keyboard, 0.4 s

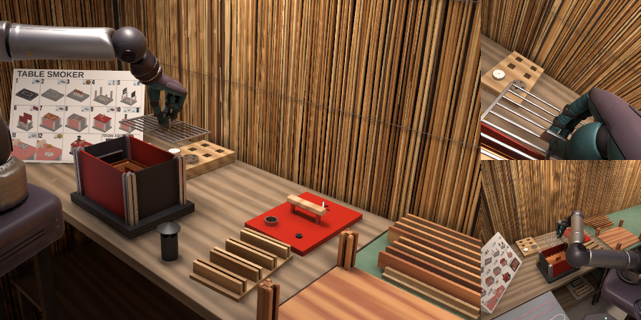R -181 409 1237, -7 99 10, 70 -2 72, 1, tips 15 37 124, 24 53 125, 6 54 126, -10 42 56, -22 42 51. Base. Camera 654, 1 39 92, 100 -2 0

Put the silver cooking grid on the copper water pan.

> a60 f31 s13 q1 x1
